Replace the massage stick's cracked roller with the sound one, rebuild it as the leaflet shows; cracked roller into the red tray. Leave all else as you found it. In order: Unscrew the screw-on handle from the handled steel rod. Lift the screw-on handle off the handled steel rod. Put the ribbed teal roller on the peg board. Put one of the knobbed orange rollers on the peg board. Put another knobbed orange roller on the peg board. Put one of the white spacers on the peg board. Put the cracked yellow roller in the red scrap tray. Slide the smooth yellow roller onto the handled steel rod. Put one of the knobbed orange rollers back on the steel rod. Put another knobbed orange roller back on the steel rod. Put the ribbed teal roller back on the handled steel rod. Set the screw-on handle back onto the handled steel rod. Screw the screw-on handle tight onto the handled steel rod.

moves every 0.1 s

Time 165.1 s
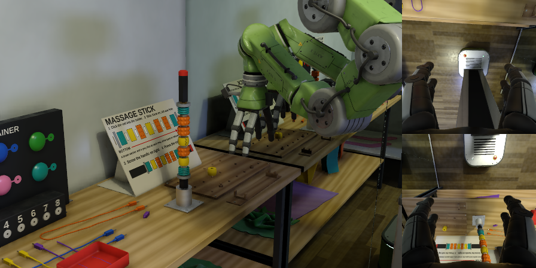C516 R563590607500600500446500416126t518426647i518574647m482574647r482426647e627554573 L537590549500600500554500584126t518574647i518426647m482426647r482574647e573553486

hold
B504501502
B515502506
R499500500 L499500500 B529504511
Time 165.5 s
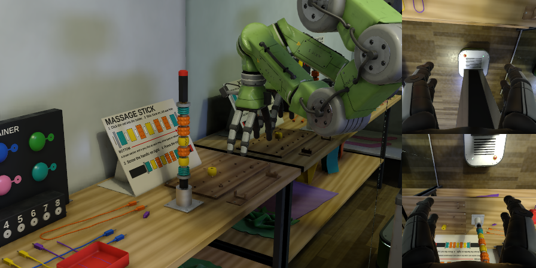C516 R560589608499600500447500415126t518426647i518574647m482574647r482426647e624554574 L535589549499600500553500585126t518574647i518426647m482426647r482574647e571553487

B540506515
B545507518
B544506517
B536505514
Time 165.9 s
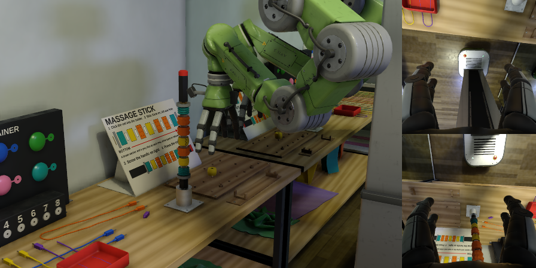C516 R536590614501600500452500413126t518426647i518574647m482574647r482426647e605554582 L513590554501600500548500588126t518574647i518426647m482426647r482574647e556553493

B522503509
B508501504
hold
hold
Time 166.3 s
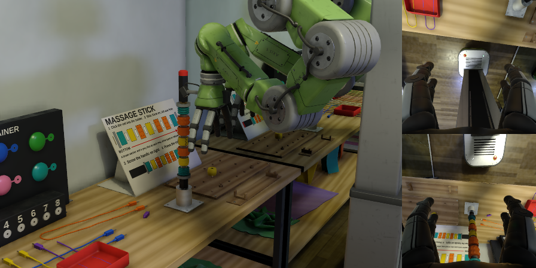C516 R534589613500600500453500412126t518426647i518574647m482574647r482426647e600553584 L512589553500600500547500588126t518574647i518426647m482426647r482574647e551553493

hold
hold
hold
hold
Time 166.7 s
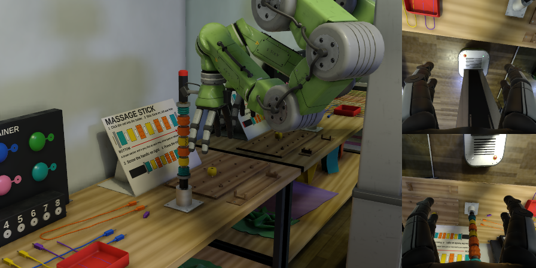C516 R533590614500600500453500412126t518426647i518574647m482574647r482426647e599554585 L511590554500600500547500588126t518574647i518426647m482426647r482574647e551553494

hold
hold
R501500500502502502500t500501500i500499500m500499500r500501500 L502495504501503501500t500499500i500501500m500501500r500499500
R497503504503504505500t500507500i500494500m500494500r500506500e500505500 L499491512503506502500t500493500i500507500m500507500r500493500e494502509
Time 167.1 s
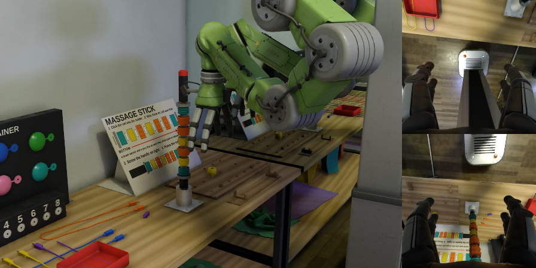C516 R532590614498600502451501413126t518427647i518573647m482573647r482427647e599554585 L511588555499600501550500587126t518573647i518427647m482427647r482573647e551553494

R492507507505507507500t500512500i500488500m500488500r500512500e503502499 L494485522504510503500t500488500i500512500m500512500r500488500e490502514
R489509509506510510500t500511500i500489500m500489500r500511500e506500498 L492481529505513504500t500489500i500511500m500511500r500489500e489498518
R489509509507511511500t500508499i500490499m500490499r500510499e500545500 L492479532506514505500t500491500i500511500m500511500r500489500e493496511
R490509508508511512500t500506500i500489500m500489500r500511500e498555502 L493479531507514505500t500494500i500511500m500511500r500489500e489496518
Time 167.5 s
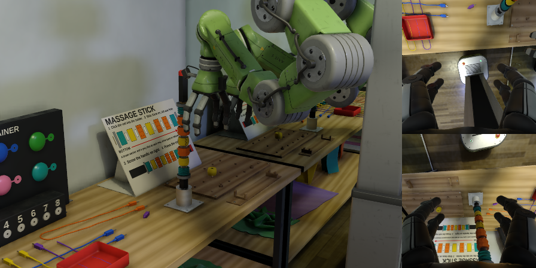C516 R528594618486598511440501420101t518441647i518558647m482558647r482442647e601561584 L508581568494599509565497576101t518559647i518442647m482442647r482558647e546552501

R489508507510508513500t500505500i500489500m500489500r500511500 L494480528506512504500t500496500i500511500m500511500r500489500
R492508507510504512500t500506500i500488500m500488500r500512500 L494483524505511503500t500495500i500511500m500511500r500489500
R493507506511502513500t500507500i500489500m500489500r500511500 L494482526505512503500t500493500i500511500m500511500r500489500
R492507505512501514500t500508500i500490500m500490500r500510500 L494480528506512504500t500492500i500511500m500511500r500489500
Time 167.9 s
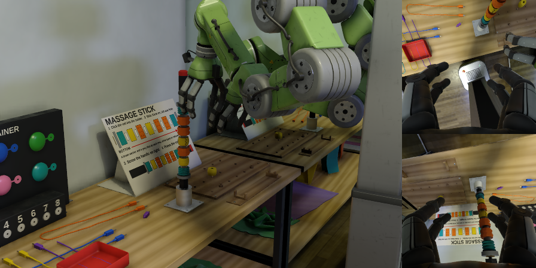C516 R523597622469591528434501425079t518449647i518544647m482544647r482456647e606575583 L504573580492598517578496562080t518551647i518456647m482456647r482544647e542551510

R492507505512500514500t500508500i500495500m500495500r500505500 L494481525505510504500t500491500i500511500m500511500r500489500
R493506504511500513500t500509500i500497500m500497500r500503500 L495485522503509502500t500491500i500511500m500511500r500489500
R496504502508500510500t500498500i500498500m500498500r500502500 L494484525500509501500t500491500i500505500m500505500r500495500
R498502501505500507500t500508499i500482497m500482497r500518497 L493480531498511501500t500492500i500504500m500504500r500496500
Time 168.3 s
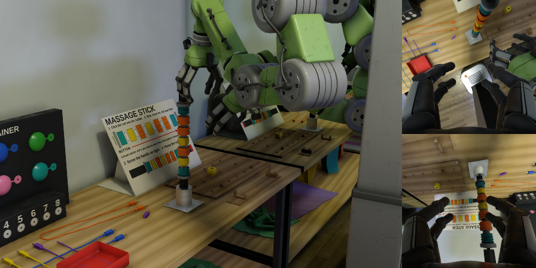C516 R520599624455580539434500425068t518455647i518539647m482539647r482461647e616578581 L502565591492598520586497550058t518540647i518466647m482466647r482534647e537547519

R499501501503500504500t500502500i500499500m500499500r500501500 L491475538497512501500t500498500
Rt500505500 L489473542496513501500t500490498i500518496m500518496r500482496
L489473543496514501500t500497500i500501500m500501500r500499500
Rt500501500e499500500 L489474544496514501500t500497500i500501500m500501500r500499500e485457541
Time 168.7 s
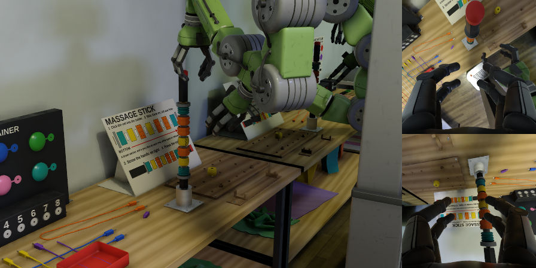C516 R520599624454579541434500425062t518460647i518538647m482538647r482462647e619577581 L497555610495599514595500532044t518533646i518474646m482474646r482526646e529533537

Re500501500 L489480544495513500500t500499500i500492501m500492501r500508501e485456541
Re500501500 L490487544494512499500e484459545
Re500502500 L491494539493510498500t500499500e485469543
Re499502500 L492499533494509498500e487477538
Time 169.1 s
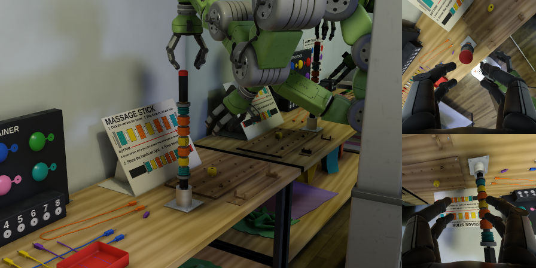C516 R520599625454578541434500425062t518460647i518539647m482539647r482461647e619578581 L493550628499600502599500516048t518532646i518468646m482468646r482532646e523514557

L495505522497506499500e491490525
L497510511499503500500
L499519504
L500527500
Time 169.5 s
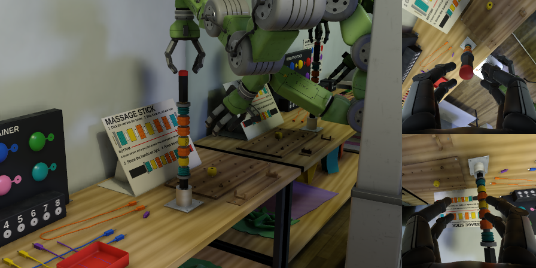C516 R520599625454579541434500425062t518460647i518539647m482539647r482461647e619578581 L492555633500600499599500511048t518532646i518468646m482468646r482532646e520512564

L500527498
L500521499
L501513499
L501505499
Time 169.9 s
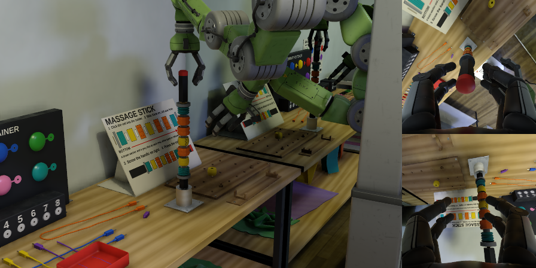C516 R520599625454579541434500425062t518460647i518539647m482539647r482461647e618578581 L492564633500600500599500511048t518532646i518468646m482468646r482532646e520520564

hold
hold
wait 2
L500500498
R500499498 L500499497
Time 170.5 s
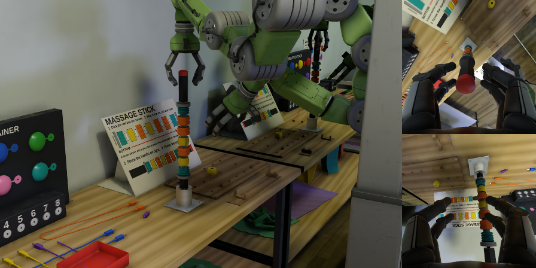C516 R520599624454579541434500425062t518460647i518539647m482539647r482461647e618578581 L491564633500600500599500511048t518532646i518468646m482468646r482532646e520520564

hold
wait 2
L499500498t500496500i500504500m500504500r500496500
L496500498t500495500
Lt500495500i500504500m500504500r500496500
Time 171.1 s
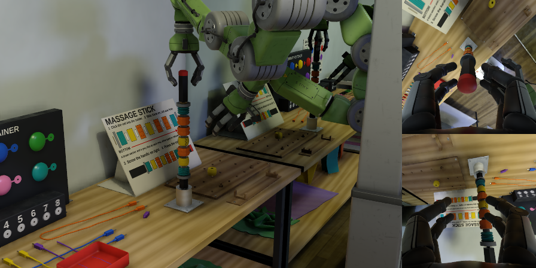C516 R520599624454579541434500425062t518460647i518539647m482539647r482461647e618578581 L491564633500600500599500511042t518529646i518470646m482470646r482530646e520520563

Lt500495500i500504500m500504500r500496500
Lt500495500i500504500m500504500r500496500
Lt500495500i500504500m500504500r500496500
L500498498500498500500t500495500i500504500m500504500r500496500
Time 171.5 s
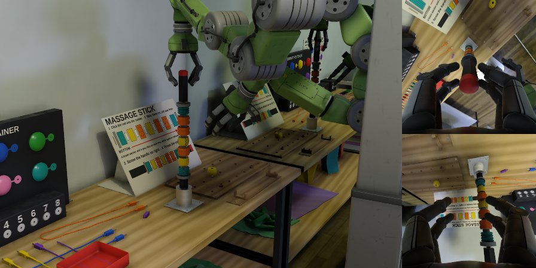C516 R520599624454579541434500425062t518460647i518539647m482539647r482461647e618578581 L490564633500600500599500511032t518523646i518475646m482475646r482525646e520520563

L500499498500497500500t500495500i500504500m500504500r500496500
L500499499501496500500t500495500i500504500m500504500r500496500
L501499499501494500500t500495500i500504500m500504500r500496500
L501499498500492500500t500495500i500504500m500504500r500496500
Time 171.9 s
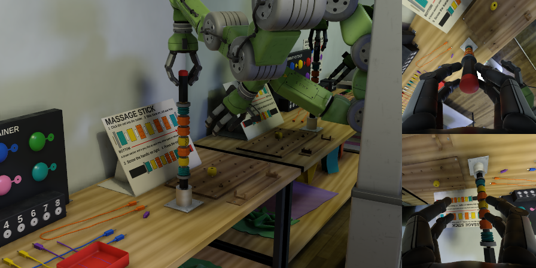C516 R520599624454579541434500425062t518460647i518539647m482539647r482461647e618578581 L490564633500600501598500518021t518516646i518480646m482480646r482520646e520521563

L501499498500490500500t500496500i500504500m500504500r500496500
L500499498500486500500t500496500i500504500m500504500r500496500
L500500498500481500500t500495500i500504500m500504500r500496500
L500499498500475500500t500501500i500504500m500504500r500496500
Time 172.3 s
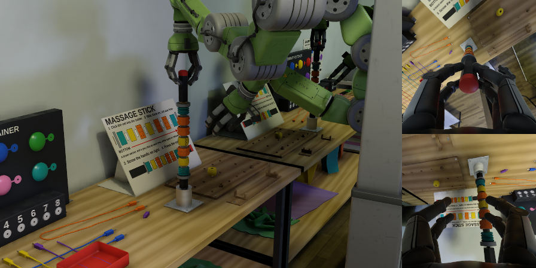C516 R520599624454579541434500425062t518460647i518539647m482539647r482461647e618578581 L490564633500600500593500538012t518512647i518484646m482484646r482516646e520522564

L500499498500468500500i500504500m500504500r500496500e500501501
L500499498500460500500t500500499i500499500m500504500r500496500
L500500498500453500500m500505500r500496500
Re499501500 L501500498500449500500m500504500r500496500e500502502
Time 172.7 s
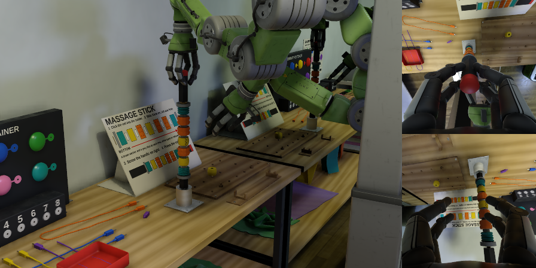C516 R520599624454579541434500425062t518460647i518539647m482539647r482461647e619578581 L490564633500600500564500577012t518514647i518486646m482488646r482512646e519524564

L501499498500448500500m500505500r500501500
Re499501500 L501498499500448501500m500505500e500498501
L500499499500449501500t500495498i500505498m500505497r500495498e500496501
L499499498500448500500t500486494i500518493m500517491r500483493
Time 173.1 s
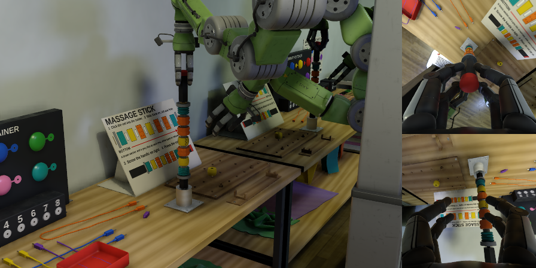C516 R520599624454579541434500425062t518460647i518539647m482539647r482461647e618578581 L491564633499600500483500599014t518515647i518485646m482493646r482510646e520523564

Re500501500 L499500498500448500500t500478490i500528486m500525485r500472485e499499501
L499499498500448500500t500480490i500526486m500527483r500472483e500496501
Re499501500 L500498497500449500500t499481490r500473483e499496501
L500498498500448500500m500529483r500474484
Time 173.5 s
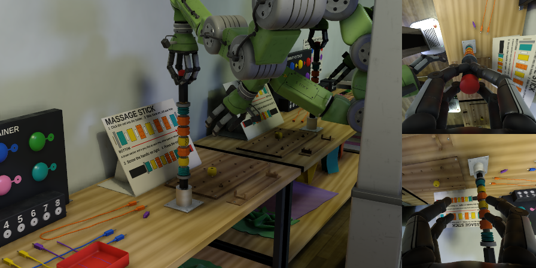C516 R520599624454579541434500425062t518460647i518539647m482539647r482461647e618578581 L490564633500600500420500559000t519508645i518494643m482494645r482505645e520523564

Re499502500 L500498498500448500500i500522487e499499501
L500498497500448500500r500473483e500496500
L500498497500448500500e500496501
L500498497499448500500
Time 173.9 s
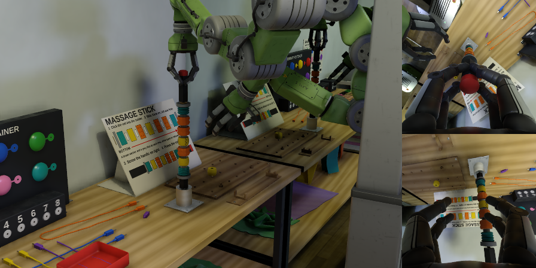C516 R520599624454579541434500425062t518460647i518539647m482539647r482461647e618578581 L490564633500600500401500486000t519507644i518493644m482494645r482505645e519523564

Re499501500 L500498497499448500500e499499502
L500498497500448500500e500497500
L501498497500448500500e500497500
L501498497500448500500e499499501
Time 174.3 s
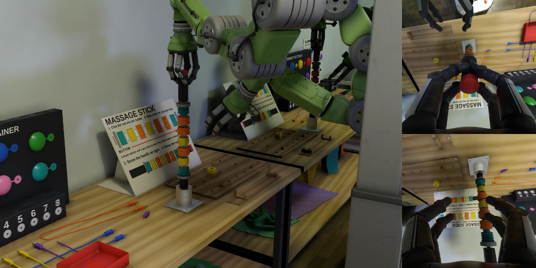C516 R520599624454579541434500425062t518460647i518539647m482539647r482461647e618578581 L490564633500600500439500421000t519507644i518493644m482494645r482505645e519523564

L501498497500449500500e499499501
L501498497500448500500e499500501
L501498497500448500500e499500501
L501498497500449499500e499500501
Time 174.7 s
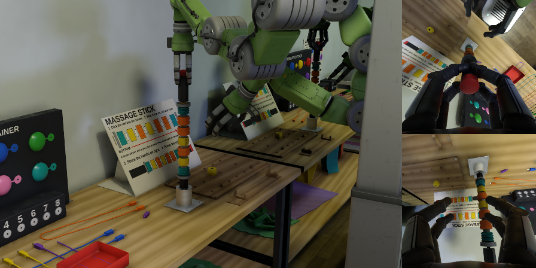C516 R520599624454579541434500425062t518460647i518539647m482539647r482461647e618579581 L490564633500600500511500401000t519507644i518493644m482494645r482505645e519523564

L501498497500449499500e499499501
L501498497500448500500
L501498497500450500500
L501499498500458500500
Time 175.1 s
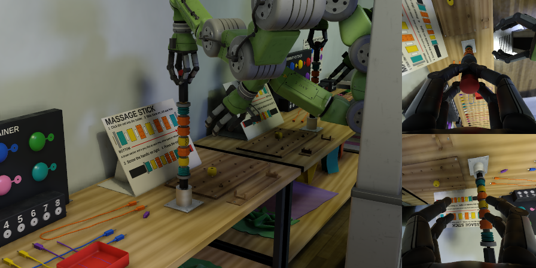C516 R520599624454579541434500425062t518460647i518539647m482539647r482461647e618579581 L490564633500600500571500429000t519507644i518493644m482494645r482505645e519525565

L501499498500470500500
L502498498501484500500
L501499498t499486493i501520489m500525486r501476486
L501499498500499500500t499488495i501518491m500522488r501478488
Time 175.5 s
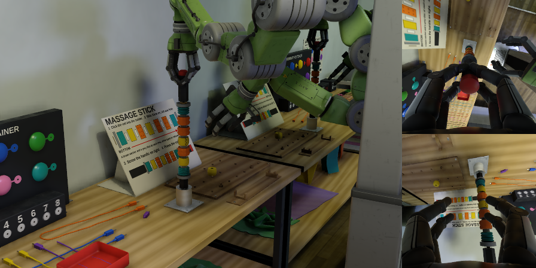C516 R520599624454579541434500425062t518460647i518539647m482539647r482461647e618579581 L490564633500600501592500460000t519507644i518493644m482495645r482505645e519527565

Lt499490495i501515492m500520489r501481489
Lt499492496i501512494m500515492r501485492
L501499498500502500500t500497499i500504499m500506498r500495498
L501499498500503500500t500501500i500499500m500499500r500501500
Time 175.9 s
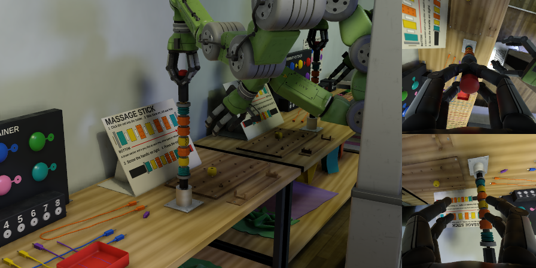C516 R520599624454579541434500425062t518460647i518539647m482539647r482461647e618579581 L490564633500600500591500459000t520507645i518492644m482494645r482506645e519527566

L501499498500503500500
L501499498500504500500t499502500i500499500m500498500r500501500
L501499498501505500500t499503500i500499500m500498500r500502500
L501499498501507500500t499507500i500494500m500492500r500508500
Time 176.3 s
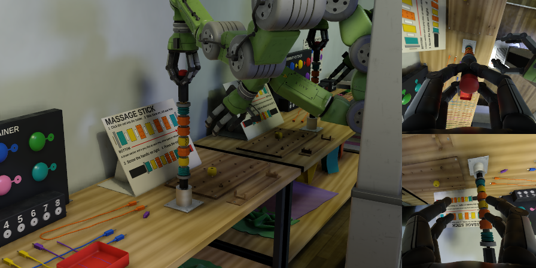C516 R520599624454579541434500425062t518460647i518539647m482539647r482461647e618579581 L490564633500600500589500455003t520509645i518490645m482492646r482507646e519527565

L501499498500515500500t499510500i500491500m500489500r500512500
L500499498500525500500t499508501i500489502m500488501r500512501
Re499501500 L500499498500537500500t500503501i500493502m500494501r500506501e501488497
L500500498500548500500t500500501i500499501m500499501r500501501
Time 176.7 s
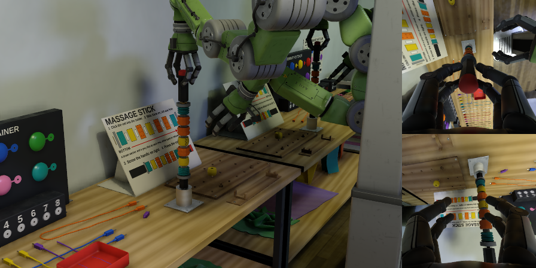C516 R520599624454579541434500425062t518460647i518539647m482539647r482461647e618579581 L490564633500600500567500425024t518519646i518479646m482480646r482519646e519524565

L501499499500553500500i500502500
L501499499500554500500
L501498498500554500500
L500499498500554500500
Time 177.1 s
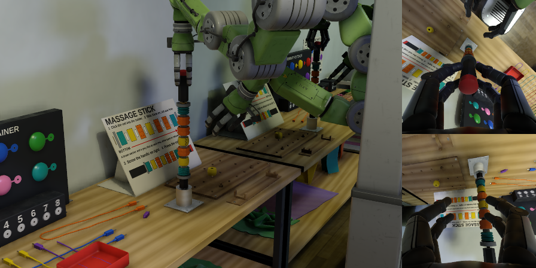C516 R520599624454579541434500425062t518460647i518539647m482539647r482461647e618579581 L490564633500600500493500400021t519519646i518481646m482481647r482519647e520520564

L500499498500554500500e500496500
L501499498500554500500e499500500
L501499498500553500500e499501500
L501499499500554500500e499500500
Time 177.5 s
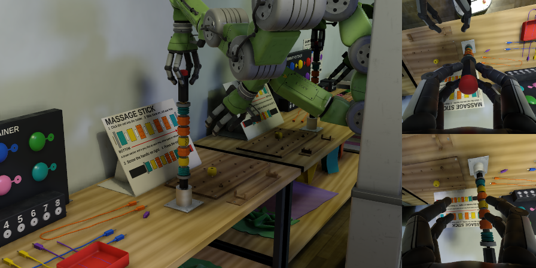C516 R520599624454579541434500425062t518460647i518539647m482539647r482461647e618579581 L490564633500600500423500436021t519518646i518481646m482481647r482519647e520519563

L501499499500554500500e499500500
L501499498500554500500e499500500
L500499498500554500500e499501500
L500500498500554500500e499500500
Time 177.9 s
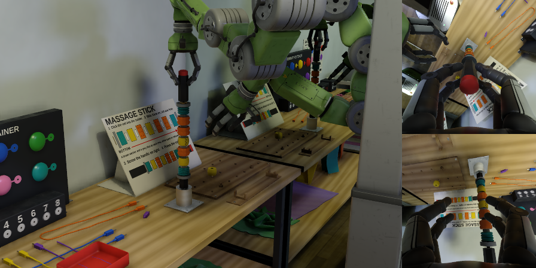C516 R520599624454579541434500425062t518460647i518539647m482539647r482461647e618579581 L490564633500600499400500501021t519518646i518481646m482481647r482519647e520519564

L500499498500554500500e500500500
L501499498500554500500e500501500
L501499499500554500500
L501499499500554500500e500499500
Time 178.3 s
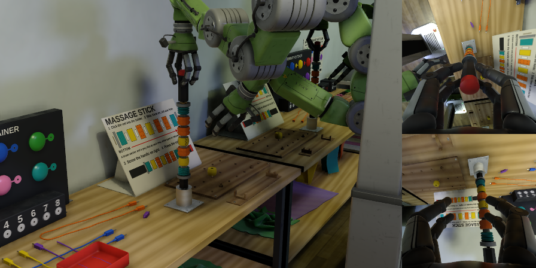C516 R520599624454579541434500425062t518460647i518539647m482539647r482461647e618580581 L490564633500600499432500573021t519518646i518481646m482481647r482519647e520518563

Re500498500 L501499498500554500500e500503500
L500500498501555500500e499504500
L500499498501554500500e499501500
L501500498500554500500e500501500
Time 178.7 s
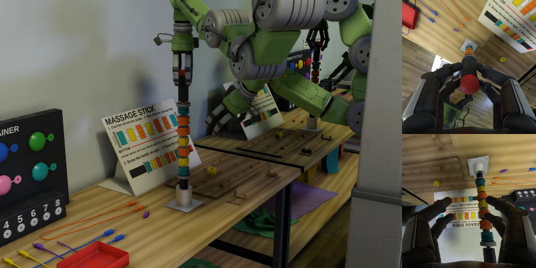C516 R520599624454579541434500425062t518460647i518539647m482539647r482461647e618579581 L490564633500600500516500599021t519518646i518481646m482481647r482519647e520519563

L501499498500554500500e499501501
L501499498500554500500e499501501
L500499498500554500500
L500499499500552500500e499496499
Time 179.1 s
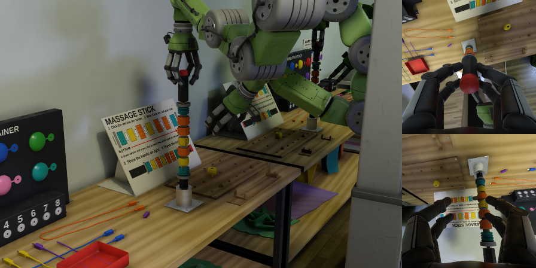C516 R520599624454579541434500425062t518460647i518539647m482539647r482461647e618579581 L490564633500600500583500556021t519518646i518481646m482481647r482519647e520518563

L500499499501543500500e499499499
L500499498500531500500
L501499498500516500500
L501499498500505500500
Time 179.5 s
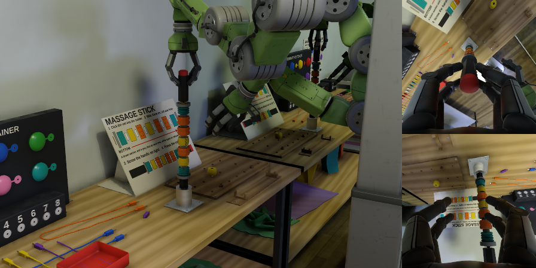C516 R520599624454579541434500425062t518460647i518539647m482539647r482461647e618579581 L490564633500600500599500512021t519518646i518481646m482481647r482519647e520517563

hold
hold
L501499499500498500500t500497500i500502500m500504500r500497500
L501499499500495500500t500495500i500504500m500506500r500495500
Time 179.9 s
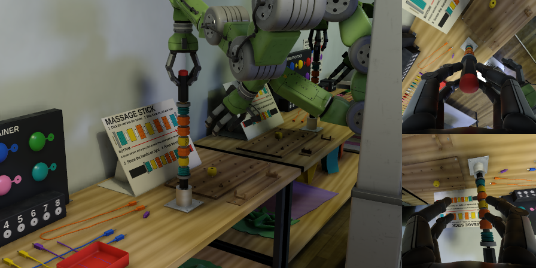C516 R520599624454579541434500425062t518460647i518539647m482539647r482461647e618579581 L490564633500600500599500512020t519518647i518482646m482482647r482518647e520517563

L500499498501492500500t500495500m500506500r500495500
L500499498501489500500t500495500i500504501m500506500r500495500
L500499498500483500500t499500500i500504501m500506500r500495500
L500499498500475500500i500505500m500506500r500495500
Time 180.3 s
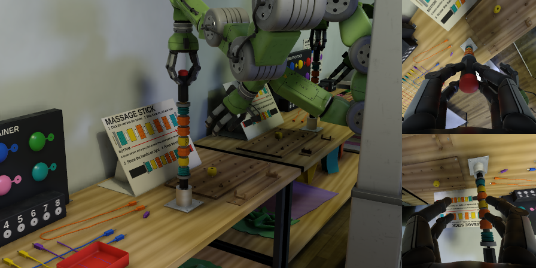C516 R520599624454579541434500425062t518460647i518539647m482539647r482461647e618579581 L490564633500600500596500529012t518514647i518486647m482489647r482512647e520518563

L500500498500463500500t500501500i500506500m500507500r500495500
L501499498500452500500i500506499m500506499r500499499
L501499498500447500500t500496498i500504498m500505497r500496498
L501499499500446500500t500492497i500508496m500510495r500491496
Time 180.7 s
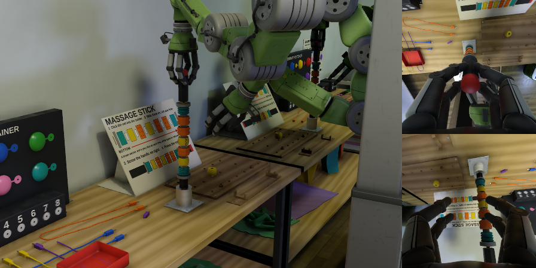C516 R520599624454579541434500425062t518460647i518539647m482539647r482461647e618579581 L490564632500600500565500576008t518515647i518491647m482493648r482509647e520522564

L501499499500446500500t500488495i500513493m500515492r500485493e499503503
L501498499500446500500i500514493m500516492r500484493e500498501
L500498499500446500500i500515493m500517491r500484493e500497501
L500498498500446500500m500518491e500498501
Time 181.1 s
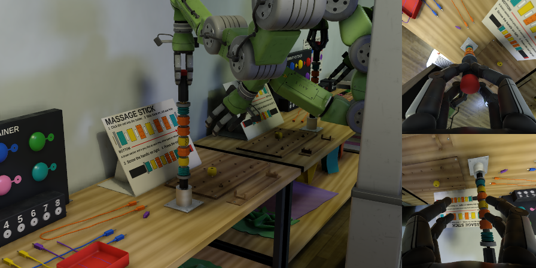C516 R520599624454579541434500425062t518460647i518539647m482539647r482461647e618579581 L490564633500600500481500598001t519510645i518493645m482494646r482507646e520523564

L500498498500446501500e500499502
L500498498500446501500e500499502
L500498498500446500500m500517492e499498502
L499498498500446500500e499498501
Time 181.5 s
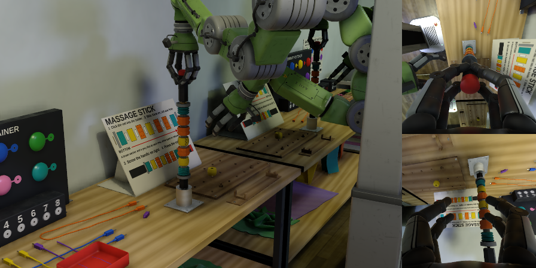C516 R520599624454579541434500425062t518460647i518539647m482539647r482461647e618579581 L490564633500600500422500563000t519510645i518494645m482494646r482507646e520523564

L499498498500446500500e499498501
L499498498500446500500e499498501
L500498497500445500500e499498501
L500499497500445500500e500498501
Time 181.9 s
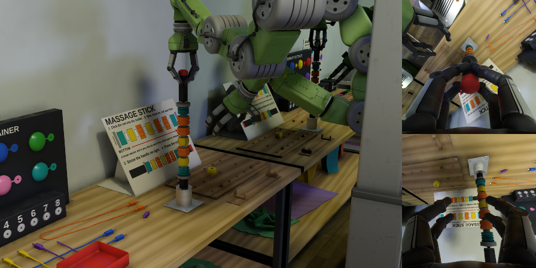C516 R520599624454579541434500425062t518460647i518539647m482539647r482461647e618579581 L490564633500600500403500477000t519510645i518494645m482494647r482507646e519523565

L500499497500446500500e499499502
L500498497500446500500e499500501
L500499497500446500500e499500502
L500499497500446500500e499499501
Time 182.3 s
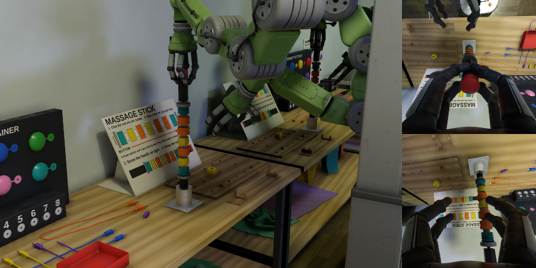C516 R520599624454579541434500425062t518460647i518539647m482539647r482461647e618579581 L490564633500600500449500414000t519510645i518494645m482494647r482506646e519523564

L500498496500446500500i500513494m500517491r500484492e499499500
L501499496500446500500e499500500
L501499497500446499500e499499501
L501499497500446499500e499499501
